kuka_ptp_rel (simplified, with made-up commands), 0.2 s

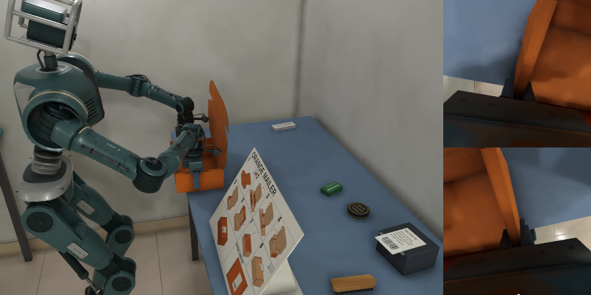R joints 61 29 -76 93 64 -92 62, 459 -113 811, 0 -2 -100, -2 -100 2, 13. L joints 62 34 -77 94 66 -89 56, 467 150 810, 1 3 -100, -3 -100 -3, 13. Torso joints 381. Base. Camera 299 -1402 1649, 17 87 -47, 98 -21 -2

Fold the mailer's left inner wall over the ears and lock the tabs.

R: PTP_REL {A1 1.46, A2 -3.37, A3 0.37, A4 -7.11, A5 0.19, A6 0.65, A7 -4.06}
R: GRIP(8.9)
L: PTP_REL {A1 1.00, A2 -1.75, A3 0.63, A4 -5.96, A5 0.48, A6 0.59, A7 -3.93}
L: GRIP(8.9)
